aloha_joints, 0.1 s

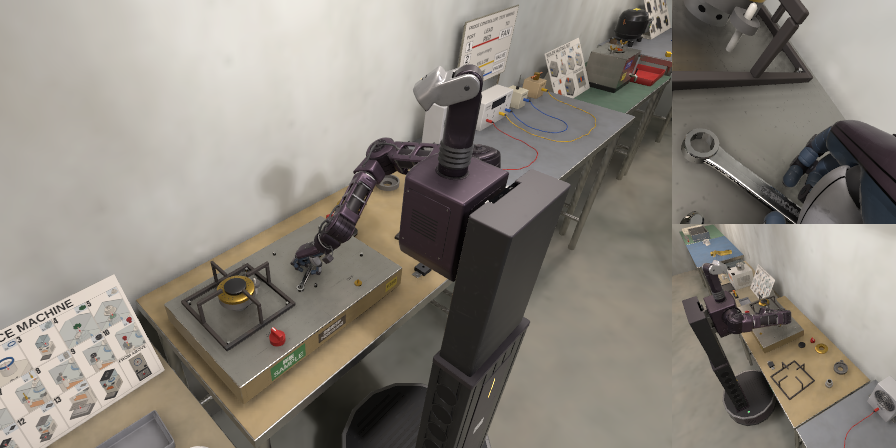R joints 76 6 -116 108 28 -69 97, 390 121 86, -2 1 -100, 89 45 -2, 12, tips 14 22 91, 14 57 92, 5 37 62, -9 34 53, -18 33 49. Torso joints 744. Base. Camera -375 757 1030, 56 -56 -61, -70 -71 0
[1.322, 0.109, -2.021, 1.888, 0.488, -1.202, 1.700, 0.15, 0.014, 0.022, 0.091, 0.014, 0.057, 0.092, 0.005, 0.037, 0.062, -0.009, 0.034, 0.053, -0.018, 0.033, 0.049, 0.744, 0.000, 0.000, 0.000]

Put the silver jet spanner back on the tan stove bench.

[1.286, 0.059, -1.986, 1.824, 0.496, -1.309, 1.772, 0.16, 0.014, 0.022, 0.091, 0.014, 0.057, 0.092, 0.005, 0.037, 0.062, -0.009, 0.034, 0.054, -0.018, 0.033, 0.049, 0.744, 0.000, 0.000, 0.000]
